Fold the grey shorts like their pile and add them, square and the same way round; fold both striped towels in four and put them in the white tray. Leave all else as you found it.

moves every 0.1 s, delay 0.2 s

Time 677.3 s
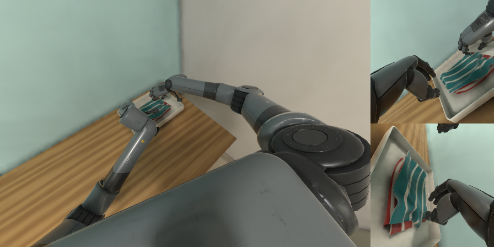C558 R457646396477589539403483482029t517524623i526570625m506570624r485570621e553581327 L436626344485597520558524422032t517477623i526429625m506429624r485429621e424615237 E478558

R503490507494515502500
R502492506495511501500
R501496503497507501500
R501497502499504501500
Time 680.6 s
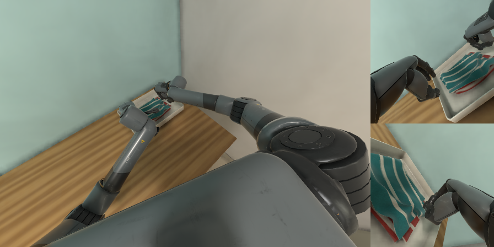C558 R461648401487595527413476544000t535546586i522532616m506544575r487540567e554589322 L436625344485597520558524422032t517477623i526429625m506429624r485429621e424615237 E478558

R503511502496513502500t495498496i501509504
R502508502498509502500t497500498
R501505501499506501500t498501498
R501503500499503500500t498501498
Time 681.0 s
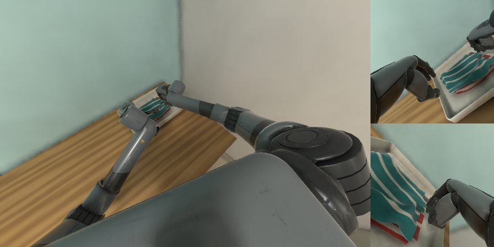C558 R462653402488597523425476562000t527541582i524550624m506544575r487540567e550596316 L436625344485597520558524422032t517477623i526429625m506429624r485429621e424615237 E478558

Rt499502499i500499500
R499499500t499502499
Ri500498499
Rt499501499
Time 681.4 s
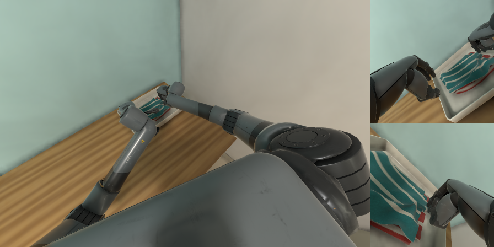C558 R463655402488597522428477565000t525542581i524550625m506544575r487540567e549598315 L436625344485597520558524422032t517477623i526429625m506429624r485429621e424615237 E478558

hold
R502502499t499501500i500499500
R503504498
R504507498
